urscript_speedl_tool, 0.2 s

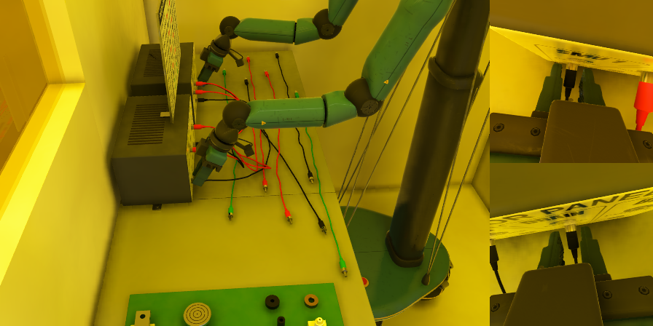R -170 831 1524, -50 87 -2, -5 0 100, 24. L -142 836 987, -50 87 -3, -5 0 100, 24. Base. Camera 895, -1 62 78, 100 2 0

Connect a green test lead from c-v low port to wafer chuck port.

speedl(in_tool([-0.043, 0.000, -0.097, -0.08, -0.01, 0.13]), a=5) # right
rq_move(189) # right
speedl(in_tool([-0.038, 0.000, -0.095, 0.07, 0.00, -0.11]), a=5) # left
rq_move(189) # left
set_base([0.000, 0.000, 0.00])
